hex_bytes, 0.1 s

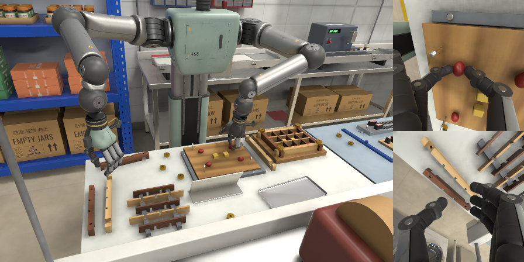R -276 540 685, 0 100 0, 93 0 -38, 36, tips 0 -27 145, 23 26 147, 0 26 147, -23 26 147. L 193 667 1029, -7 97 22, 28 23 -93, 17, tips 0 18 144, 23 -91 138, 0 -17 147, -23 -89 140. Base. Camera 713, 2 50 86, 100 -4 0

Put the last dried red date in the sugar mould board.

800800800800800800B7E800800800800800800800800800800800800800800800800800800DA780080080080080080080080080080080C800800800800
